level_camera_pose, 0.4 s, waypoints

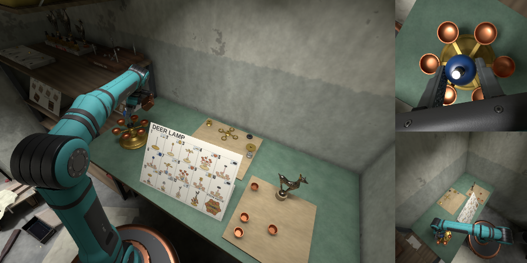R -354 611 801, -40 91 -10, -22 1 97, 41. Camera 805, 2 67 74, 100 -2 0
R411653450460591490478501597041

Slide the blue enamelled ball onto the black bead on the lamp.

R412665450460591490478500597028
